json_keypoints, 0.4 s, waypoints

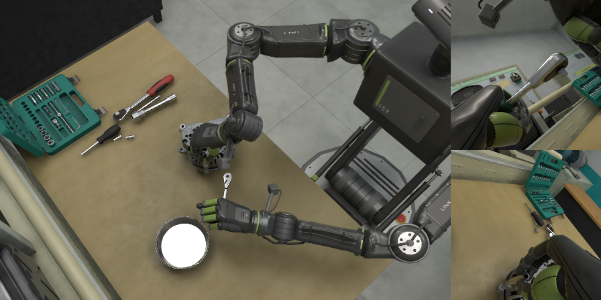R 547 -284 898, 2 1 -100, 50 -86 1, 5, tips 15 37 124, 24 57 125, 6 56 125, -10 40 66, -21 39 59. L 664 -166 905, 63 -63 -46, -30 35 -89, 0, tips 24 -67 106, 21 -45 62, 6 -40 64, -10 -39 62, -18 -34 50. Camera 855 181 1968, -30 -37 -88, -76 65 -1
{"right": {"points": [544.0, -284.9, 1017.7, 540.5, -273.5, 897.6, 553.0, -295.0, 897.8], "thumb": [14.8, 36.6, 124.0], "index": [24.0, 56.8, 125.0], "middle": [5.9, 56.1, 125.0], "ring": [-10.0, 40.4, 65.7], "little": [-21.4, 38.8, 59.2]}, "left": {"points": [588.5, -89.8, 959.6, 660.7, -162.1, 895.7, 666.7, -169.0, 913.5], "thumb": [24.3, -67.0, 105.9], "index": [21.2, -45.2, 62.1], "middle": [5.6, -40.2, 63.8], "ring": [-10.1, -38.7, 61.6], "little": [-17.8, -33.7, 49.5]}}

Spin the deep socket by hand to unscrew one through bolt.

{"right": {"points": [544.7, -285.0, 1018.2, 537.5, -280.7, 898.1, 555.9, -288.4, 898.4], "thumb": [15.6, 43.6, 121.9], "index": [23.1, 53.2, 123.8], "middle": [5.9, 53.1, 123.7], "ring": [-9.9, 40.4, 60.6], "little": [-20.4, 39.2, 55.7]}, "left": {"points": [588.5, -90.0, 960.1, 660.5, -162.2, 896.0, 666.5, -169.2, 913.8], "thumb": [25.8, -84.0, 90.5], "index": [20.2, -40.4, 60.2], "middle": [5.7, -40.3, 63.8], "ring": [-11.1, -40.9, 58.3], "little": [-16.0, -36.4, 49.2]}}
